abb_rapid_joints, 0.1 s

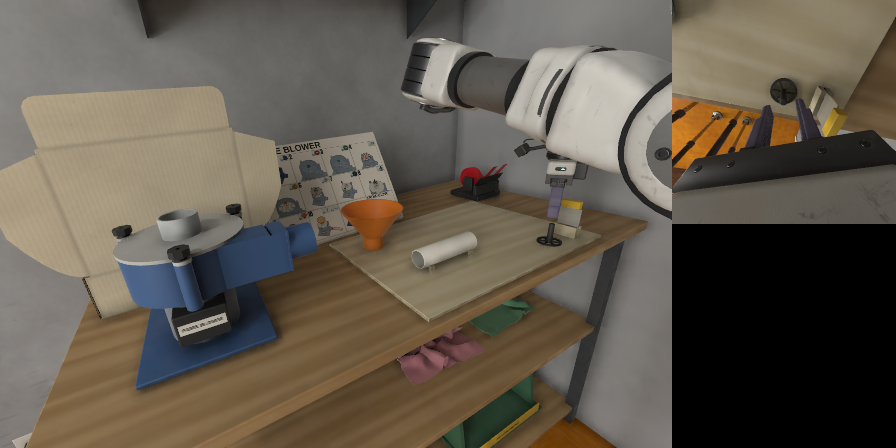R joints 5 103 103 98 -101 -77 -126, 559 -417 89, 0 1 -100, 44 -90 -1, 32. Torso joints 640. Base. Camera 186 326 362, 84 -40 -36, -46 -88 -9
MoveAbsJ [5.4,102.6,102.5,97.7,-101.5,-76.8,-126.3], vmax, fine, tool0;
g_MoveTo 32.1;
Set_torso [640.4];
Set_base [0.0,0.0,0.0];

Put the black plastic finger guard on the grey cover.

MoveAbsJ [5.2,102.3,102.7,98.1,-101.0,-76.4,-126.5], vmax, fine, tool0;
Set_base [0.2,0.1,0.0];
